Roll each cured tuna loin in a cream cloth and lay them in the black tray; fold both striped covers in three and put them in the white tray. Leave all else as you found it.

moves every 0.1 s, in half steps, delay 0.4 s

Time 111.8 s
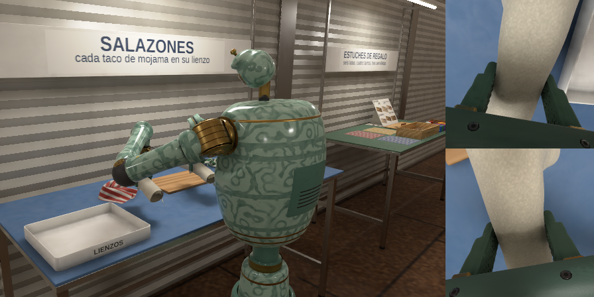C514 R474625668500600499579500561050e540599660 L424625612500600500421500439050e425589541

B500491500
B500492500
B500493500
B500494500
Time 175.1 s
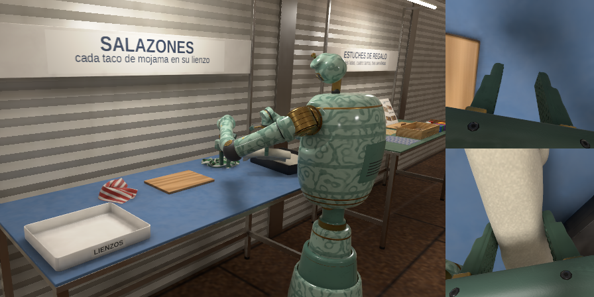C514 R566625748500600500506500600050e632600748 L509632707500600500570500428038e516593636

R525496551500532500500
R524498553502532501500
R526500554502534501500
R526500554500532500500
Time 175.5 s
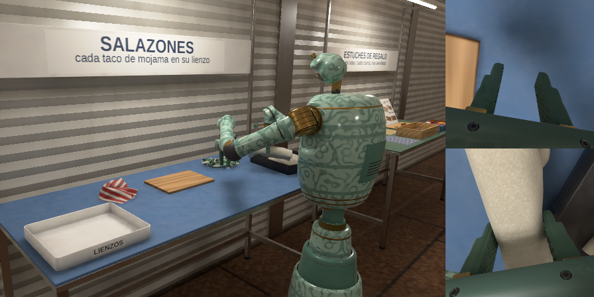C514 R571624759501600500532500595050e637599752 L509632707500600500570500428038e516593636

R527498557500532500500
R526498558502532501500
R526500558502532501500
R527500561500534500500e507492508
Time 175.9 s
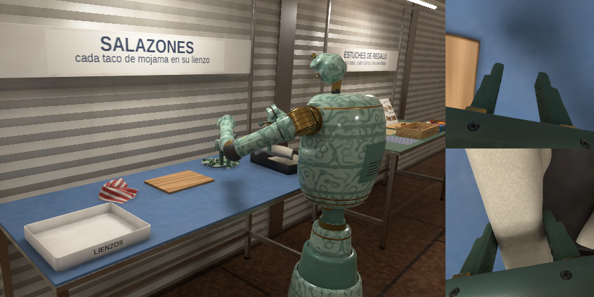C514 R576625771500600500554500584050e640599754 L509632707500600500570500428038e516593636

R525500556500530500500e504490509
R518498536503518499500
R508498511503506499500
hold
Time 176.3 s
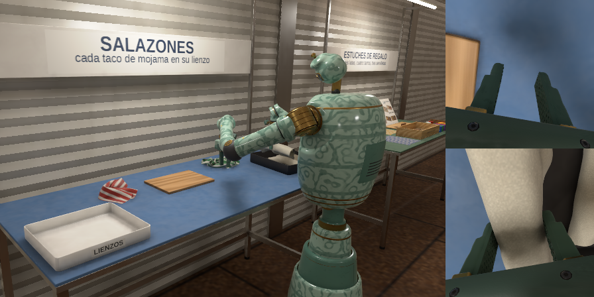C514 R583625786500600499575500566050e643598756 L509632707500600500570500428038e516593636

hold
hold
hold
hold
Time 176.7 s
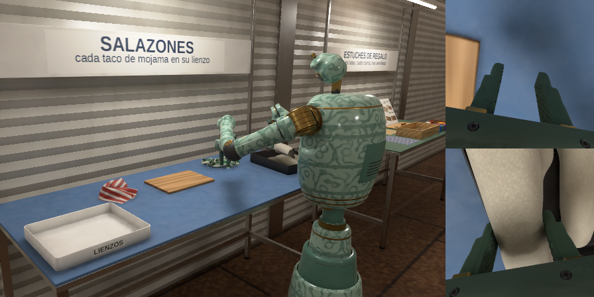C514 R585625791500600500580500560050e643597756 L509632707500600500570500428038e516593636

hold
hold
hold
hold
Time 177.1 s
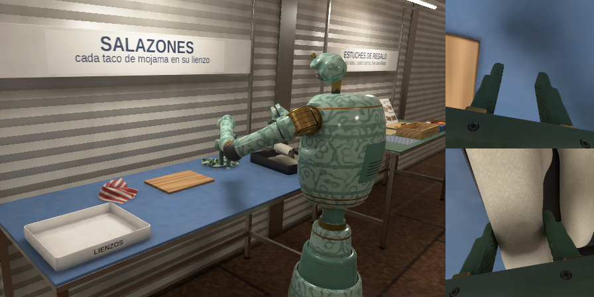C514 R585625791500600500580500560050e643598756 L509632707500600500570500428038e516593636

hold
hold
R499516497
R497534496
